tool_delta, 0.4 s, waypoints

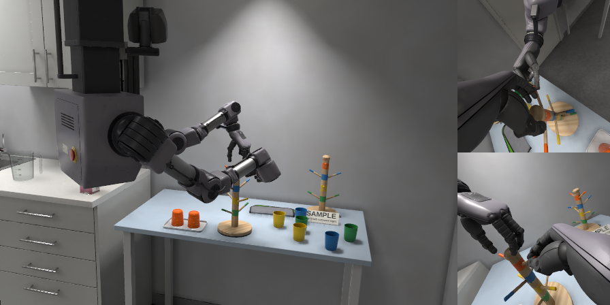R 93 476 1708, -69 43 58, 63 -5 78, 0, tips 16 45 123, 21 56 126, 5 47 123, -12 43 56, -28 40 51. L 46 437 1757, -18 98 11, -83 -21 52, 48, tips 15 -15 125, 23 -78 125, 5 -78 125, -11 -40 66, -27 -38 59. Base. Camera 1568, 1 22 98, 100 -3 0

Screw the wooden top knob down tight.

R501500500500500500500t500512495i499491497m500497498r500500500l500500500 L500502487500511447500t500500500i500500500r500500500l500500500 B500500500
